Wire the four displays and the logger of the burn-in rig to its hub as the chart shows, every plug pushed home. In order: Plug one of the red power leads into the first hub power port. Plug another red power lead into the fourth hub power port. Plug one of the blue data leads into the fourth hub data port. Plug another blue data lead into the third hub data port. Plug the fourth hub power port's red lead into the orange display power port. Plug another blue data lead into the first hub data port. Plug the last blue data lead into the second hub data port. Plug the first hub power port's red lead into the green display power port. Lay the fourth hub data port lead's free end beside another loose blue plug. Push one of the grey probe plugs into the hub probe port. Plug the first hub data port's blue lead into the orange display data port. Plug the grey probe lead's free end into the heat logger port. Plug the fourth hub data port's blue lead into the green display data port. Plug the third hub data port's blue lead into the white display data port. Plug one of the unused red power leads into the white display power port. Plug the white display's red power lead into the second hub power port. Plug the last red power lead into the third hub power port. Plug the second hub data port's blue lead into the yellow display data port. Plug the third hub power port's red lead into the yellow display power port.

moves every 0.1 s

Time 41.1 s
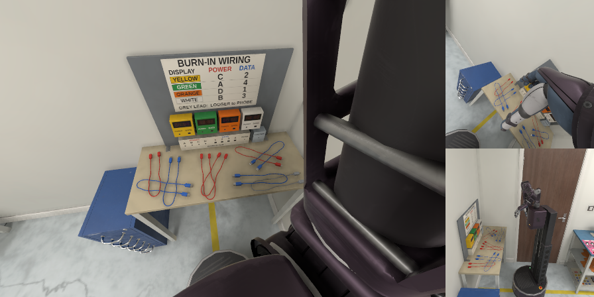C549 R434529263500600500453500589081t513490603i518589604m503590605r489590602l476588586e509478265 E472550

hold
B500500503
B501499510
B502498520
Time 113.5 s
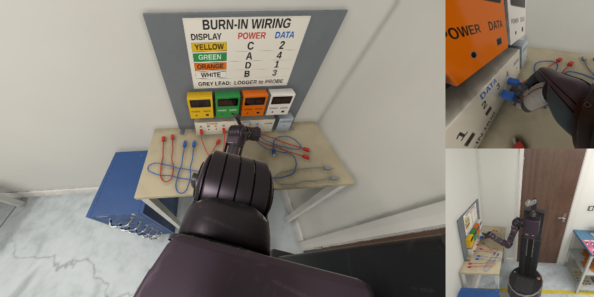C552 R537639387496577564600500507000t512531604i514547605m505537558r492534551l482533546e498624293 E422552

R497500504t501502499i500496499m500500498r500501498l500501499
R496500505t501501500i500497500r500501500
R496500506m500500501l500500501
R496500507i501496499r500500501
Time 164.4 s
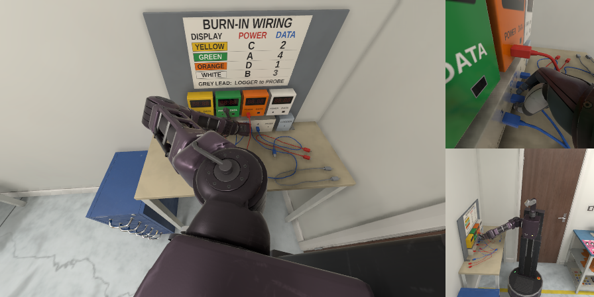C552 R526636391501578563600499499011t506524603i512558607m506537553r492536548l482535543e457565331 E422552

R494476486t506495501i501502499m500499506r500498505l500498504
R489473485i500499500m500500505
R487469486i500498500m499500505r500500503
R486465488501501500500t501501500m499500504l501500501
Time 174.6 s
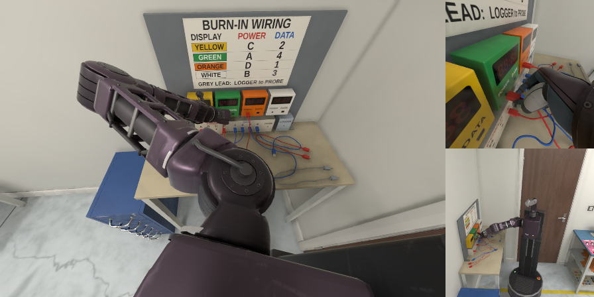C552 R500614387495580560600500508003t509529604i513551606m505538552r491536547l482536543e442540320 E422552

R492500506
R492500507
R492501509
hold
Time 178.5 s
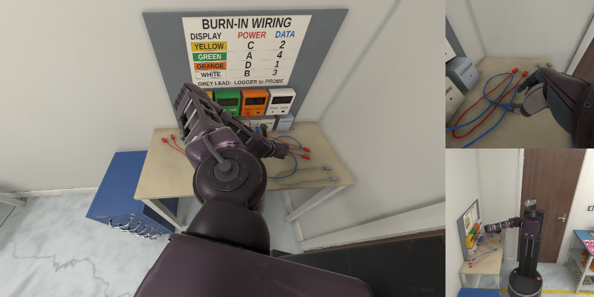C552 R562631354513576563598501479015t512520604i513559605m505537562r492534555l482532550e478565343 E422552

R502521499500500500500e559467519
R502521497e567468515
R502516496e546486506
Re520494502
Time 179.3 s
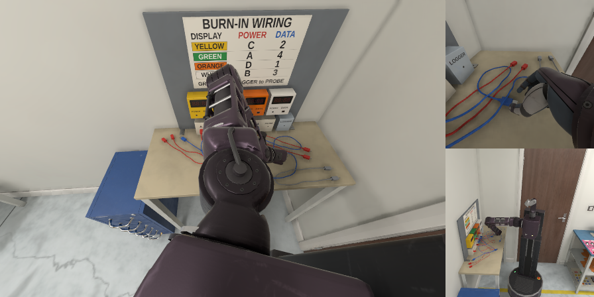C552 R563640354513577563598501479015t512520604i513559605m505537562r492534555l482532550e501554349 E422552

R501504503500497499500e513500500
R502509507500495499500e524499500
R503513509500494500500e531501498
R502513508500494500500
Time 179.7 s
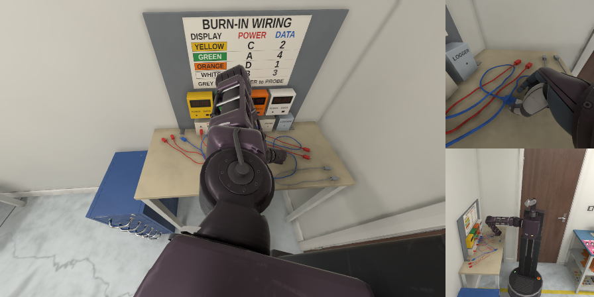C552 R563644357510577564599500485015t512520604i513559605m505537562r492534555l482532550e509554349 E422552

R501511506
R500509503
hold
hold
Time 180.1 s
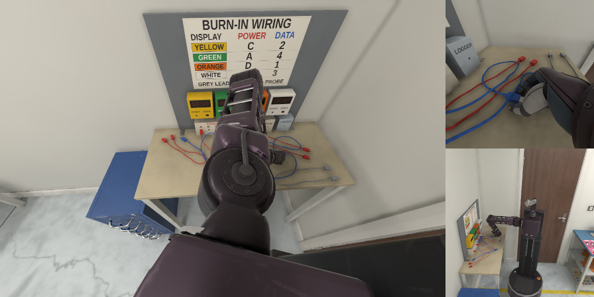C552 R564647359508576564599499488015t514520604i513559605m505537562r492534555l482532550e517555348 E422552

hold
Rt499504500i500495500
hold
R499500500t499505500i500494500
Rt499504500i500493500
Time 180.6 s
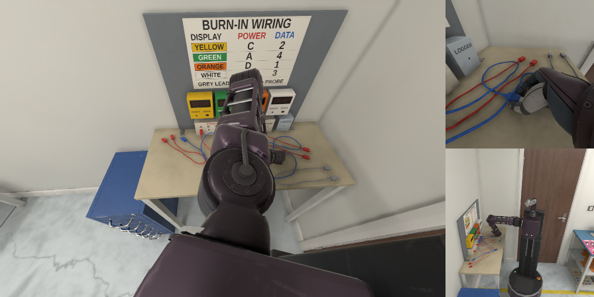C552 R564647359508576564599499488010t514524605i513556606m505537562r492534555l482532550e516555348 E422552

Rt499504500i500493500
Rt499504500i500492500
Rt499505500i500491499
Rt499501500
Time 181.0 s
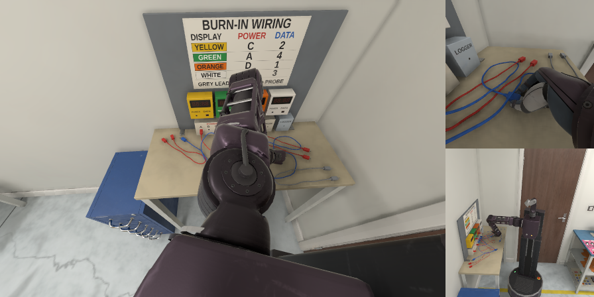C552 R564647359508576564599499488005t513526605i513551607m505537562r492534555l482532550e516555348 E422552

Rt500509497i502487496m500500499r500500499l500500499
Rt501518493i504480491m500500497r500500498l501500498
Rt502524490i505475488r500500497
Rm500500497l501500498
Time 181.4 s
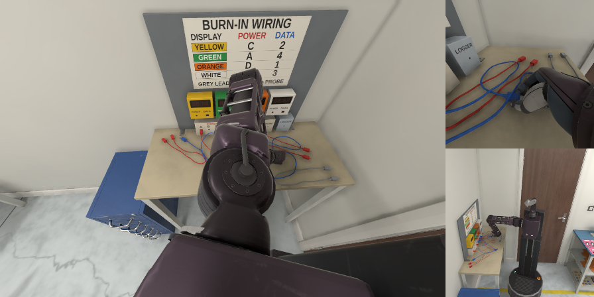C552 R564647359508576564599500488003t514527604i515550606m505537560r492533553l482533549e516555348 E422552

Ri502475488m500500497r500500498l501500498
Rr500500498l501500498
R499496499m500500497r500500498l500500498
R499487500
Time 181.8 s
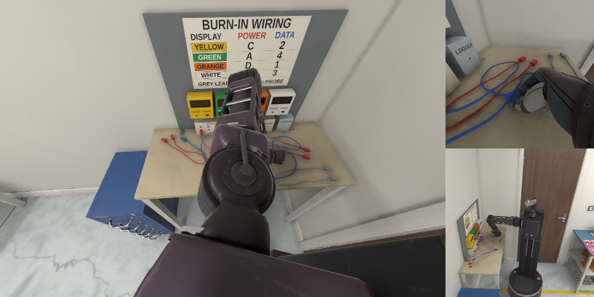C552 R564646359508577564599500488003t513527604i514549606m505537556r492533551l483533546e515555348 E422552

R499478500t502520493i503478491m500500498r500500498l500500498
R498474499t502513496i502485494m500500498r500500498
R497474498500503500500t501511497i501487495m500500498l500501498e471488502
R496478497500510500500r500501498
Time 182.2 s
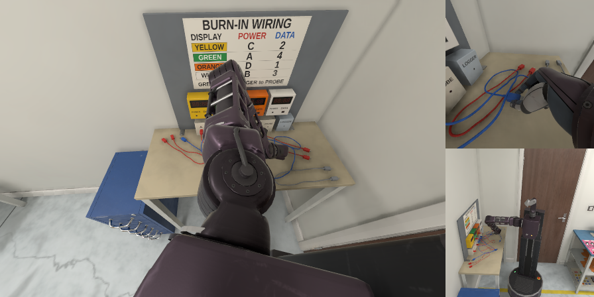C552 R563636358510577563599500485005t513526605i513550606m505537554r492533549l482533544e503552349 E422552

R494484496500515499500m500501498
R493491495500518499500t502514496i502486496m500501499l500501499
R492495495500519500500r499501499
R492497495500519500500t502513496i502487496
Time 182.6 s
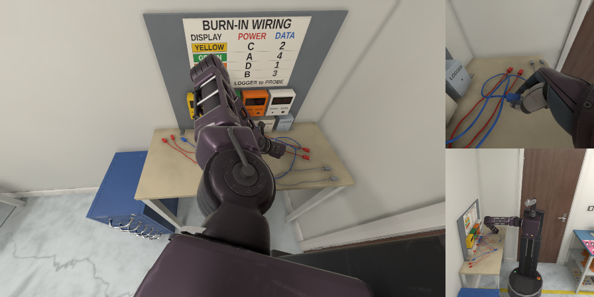C552 R561633357526577559592500460005t513526605i513550607m505538553r492534547l482534543e492548348 E422552

R492498495500519499500t502514495i503485494r500501500l500501500e471505494
R493499495500519499500t502517495i503482493r500502500
R494497496500520499500t502515495i502485494
R493497497501519500500t502517494i503483493
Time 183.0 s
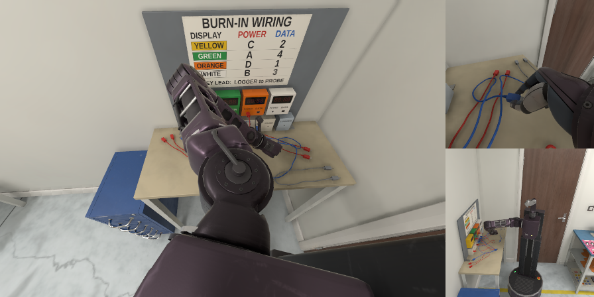C552 R559631355542576549577499436005t513526605i513549606m505538553r492536547l482535543e476552344 E422552

R490502496501517501500t503520493i504480492
R491503494500518501500t503522491i504478490
R494501493499520500500t504524491i505476489
R495499494499520500500
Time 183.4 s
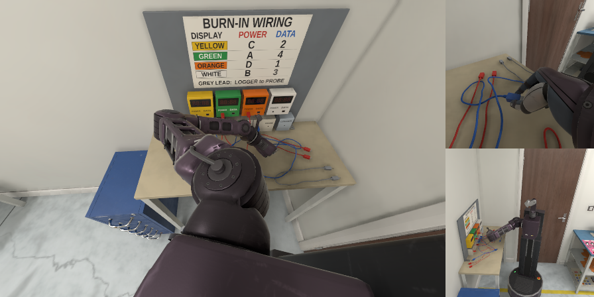C552 R556632353553576537558500418004t513527605i513549606m505538553r492536547l482535543e461576331 E422552

R494499495500520500500t503523491
R493499495500520500500t502521492i504478490
R494500496500519500500t503523491i505477489
R494500496500519500500t503524490i505476488
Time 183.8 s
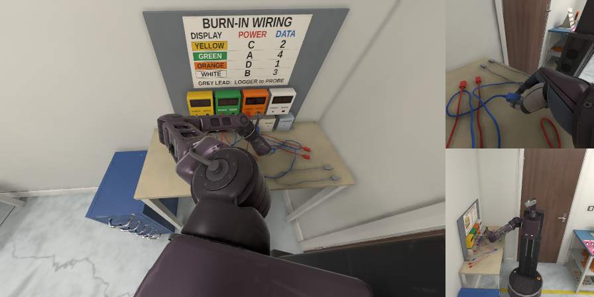C552 R554632351561576521533500406004t513527605i513549606m506538553r492536547l482535543e463579331 E422552

R494501496500519500500t502518494i503482493
R494502496500519500500t502511497i502488496r500500499
R495505496500518500500t502512497
R496509496500517500500
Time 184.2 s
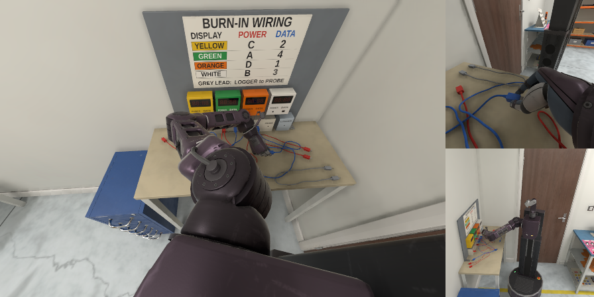C552 R552633349565576504506499400005t513526605i513550606m506538553r492536547l482535543e468580334 E422552

R496514497500513501500e518500508
R498516498e514497507
R499518499e510502503
R500518499501500500500e508509499
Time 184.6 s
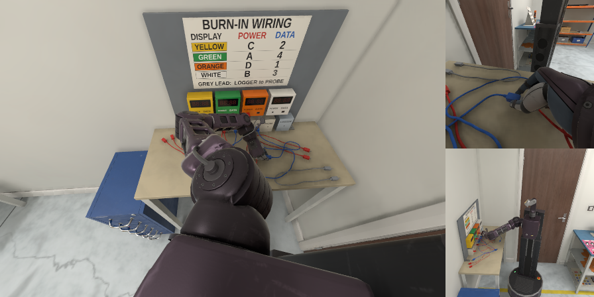C552 R551641348565576498498499400005t513526605i513550606m505538553r492536547l482535543e474581336 E422552

R500517499
R500515499
R499512499
R499506499
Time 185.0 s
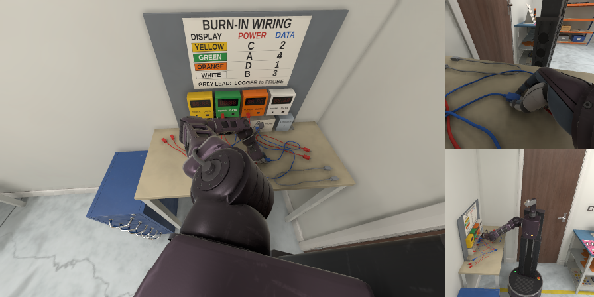C552 R551647348565576498498500400005t514526605i513549606m505538553r492536547l482535543e476585335 E422552

Rt500513496i502486495
Rt500515495i503484494
Rt500518494i503482493
Rt501516495i503484494r500500501
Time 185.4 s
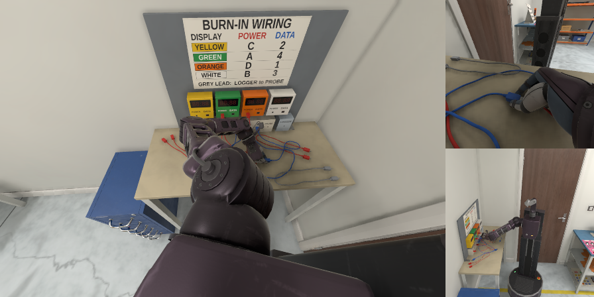C552 R551647348565576498498500400005t513526605i513549606m505538553r492536547l482535543e476585335 E422552

Rt500508497i502493497m500498503r500498502l501499502
Rt499498499i500505499m500499507r500499504l501498505
Rt499494499i499509499m500499506r500499505l501498506
Rt498493500i498509499r500499504
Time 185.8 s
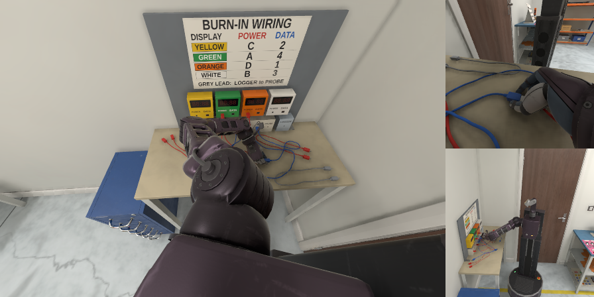C552 R551647348565576498498500400009t514524604i513554605m506536559r492535552l482533548e476585335 E422552

Rt498493501i498509500m500500502r500500502l500500503
Rt498494500m500500502r500500502
Rt498495500i499505500l500500501
Rm500500502r500500502
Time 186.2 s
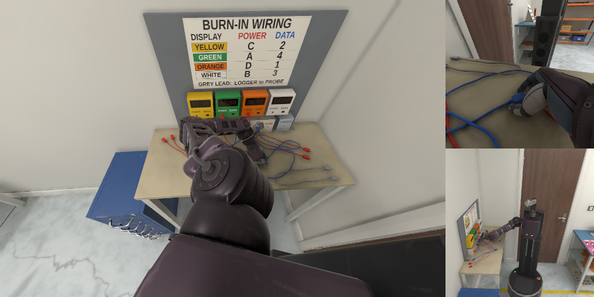C552 R551647348565576498498500400017t513519604i512560605m506536561r492534554l482533550e476585335 E422552

Rt499500500i500502500r500499502
R499498499t501512498i502489498m499500500r500499500l500500499
R497492499t502524493i504477494m500500497r500500498l500500498
R492487500t503531488i505471489l501500498
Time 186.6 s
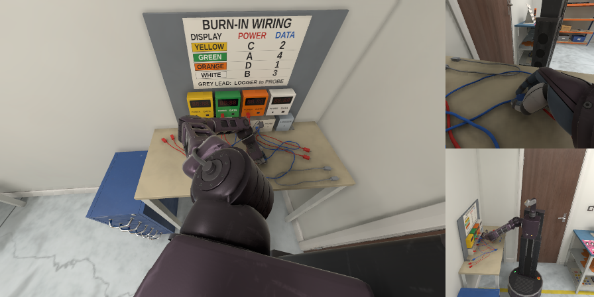C552 R550645348565576499498500400000t514533601i515546602m505536560r492534554l482533549e475584335 E422552

R486485499t502518493i502484494m500500497r500500498l501500498
R484487499t500502501i500499501m500500497r500500498l501500498
R487490500t499482505i498516505m500500503r500500502l500500502
R492493500r500500502
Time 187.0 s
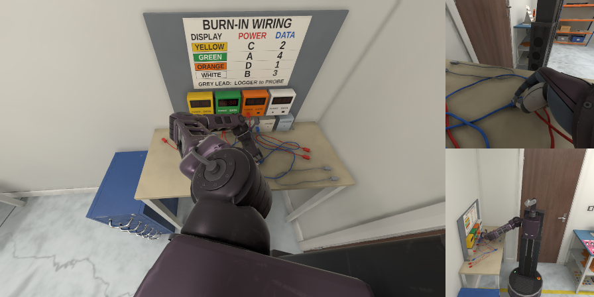C552 R545641349565576499498500400001t513530603i514551604m505536560r492534553l483533548e470580334 E422552

Rm500500504r500500503
hold
R499500499
hold
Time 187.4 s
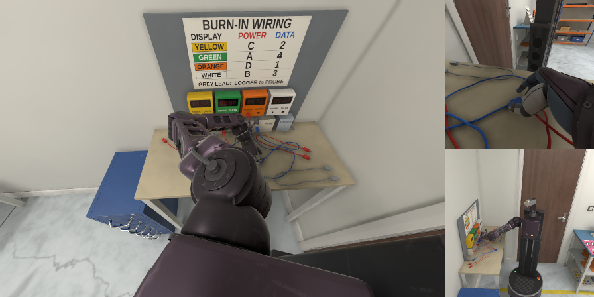C552 R544640348565576499498500400015t513520604i513558606m505536562r492534555l482533550e469580334 E422552

R497498499
R491494499
R485490499
R482488499e488484500
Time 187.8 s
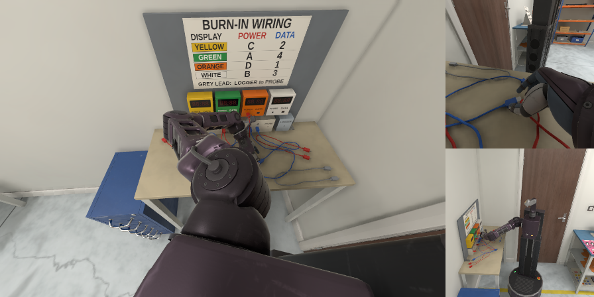C552 R540638348565576499498500400015t513520604i513558606m505536562r492534555l482533550e466578333 E422552

R482488499e489482501
R485490500e491486500
R489493499e493493498
hold
